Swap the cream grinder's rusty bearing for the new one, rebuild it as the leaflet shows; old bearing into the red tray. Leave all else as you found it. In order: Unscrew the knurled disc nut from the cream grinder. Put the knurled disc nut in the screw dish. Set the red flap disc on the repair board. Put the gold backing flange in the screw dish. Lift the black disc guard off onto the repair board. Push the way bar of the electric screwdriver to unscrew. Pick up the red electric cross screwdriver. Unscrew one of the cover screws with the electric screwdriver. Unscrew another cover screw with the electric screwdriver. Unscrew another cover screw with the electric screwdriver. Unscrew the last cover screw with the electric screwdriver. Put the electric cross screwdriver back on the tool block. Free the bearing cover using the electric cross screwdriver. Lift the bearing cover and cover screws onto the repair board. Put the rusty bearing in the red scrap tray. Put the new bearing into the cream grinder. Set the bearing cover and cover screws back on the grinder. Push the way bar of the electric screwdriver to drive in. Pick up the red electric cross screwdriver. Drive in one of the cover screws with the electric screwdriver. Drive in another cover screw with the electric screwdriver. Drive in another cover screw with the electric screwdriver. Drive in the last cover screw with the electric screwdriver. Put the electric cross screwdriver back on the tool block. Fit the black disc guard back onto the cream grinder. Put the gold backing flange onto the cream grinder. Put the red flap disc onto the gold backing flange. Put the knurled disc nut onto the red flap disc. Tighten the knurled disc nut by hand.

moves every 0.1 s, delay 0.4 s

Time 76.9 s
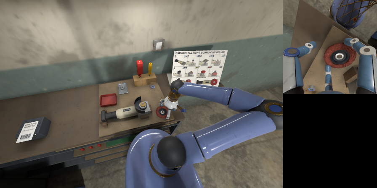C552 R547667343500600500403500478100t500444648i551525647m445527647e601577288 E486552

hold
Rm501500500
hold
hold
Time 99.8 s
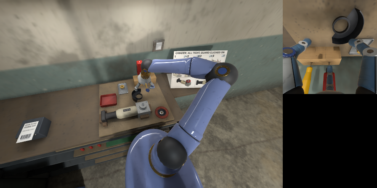C552 R503648390492594533405483526109t500437646i554531646m446531646e572567323 E486552

R499500504
Rm496503500
Rm496503500
R500500500m498501500
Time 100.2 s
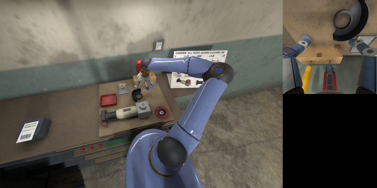C552 R503648393492594533405482526107t500437646i554531646m449530647e571568325 E486552

R500500499
R501499493m501499500
R503498488500498499500t500501500i499499500m502499500
R503494488498492496500t500504501i495497501m504497501
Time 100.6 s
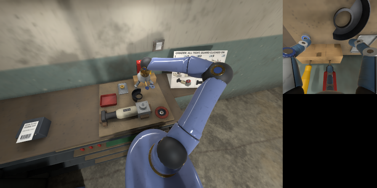C552 R503648394492594533405483526110t500437646i554531646m445532647e571568325 E486552

R501489493495485493500t500502500i497498500m502499500
R500484499492478492500t500503500i495497500m505497500
R500481503491474491500t500511500i485492500m515491500
R499481506491473491500t500502500i498499500m503498500
